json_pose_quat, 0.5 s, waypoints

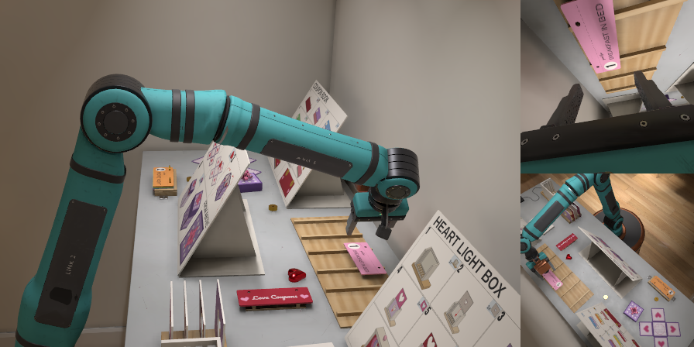R 783 -29 95, 13 57 -82, -97 22 0, 75. Base. Camera 45 -1157 727, 36 86 -36, 93 -37 3
{"arm": {"position": [0.783, -0.029, 0.095], "rotation": [0.237, -0.593, 0.746, 0.191], "gripper": 0.075}, "base": [0.000, 0.000, 0.000]}

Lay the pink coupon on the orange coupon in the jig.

{"arm": {"position": [0.786, -0.021, 0.027], "rotation": [0.239, -0.592, 0.745, 0.192]}}
